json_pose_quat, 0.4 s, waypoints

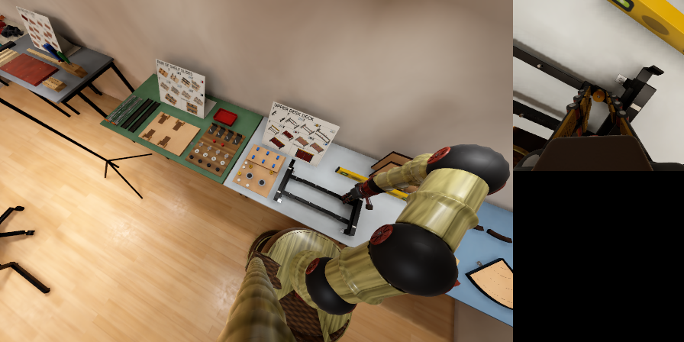R 495 -154 66, 0 0 -100, 53 -85 0, 32. Base. Camera 32 216 1057, 36 18 -92, 44 -90 0
{"arm": {"position": [0.495, -0.154, 0.066], "rotation": [0.001, 0.961, 0.276, 0.001], "gripper": 0.032}, "base": [0.000, 0.000, 0.000]}

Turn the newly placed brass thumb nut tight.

{"arm": {"position": [0.496, -0.154, 0.067], "rotation": [0.001, 0.715, 0.699, 0.002]}}
